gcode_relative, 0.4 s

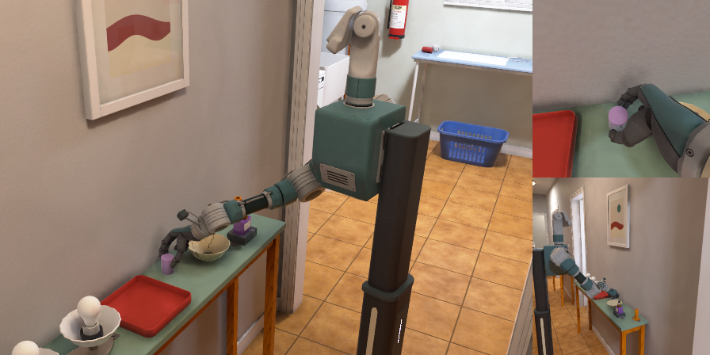R 533 242 845, 15 48 -86, 95 -30 -1, 51, tips 15 14 124, 24 80 125, 7 81 125, -10 40 66, -22 39 59. Base. Camera -619 1263 1787, 56 -73 -40, -78 -62 4

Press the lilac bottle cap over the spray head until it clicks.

G91 G1 X-0.3 Y-0.3 Z-1.2 A-0.1 B0.4 C0.0 S45.5
M100 (thumb) -0.1 5.4 0.0
M100 (index) 0.0 -5.0 0.0
M100 (middle) 0.0 -5.2 0.0
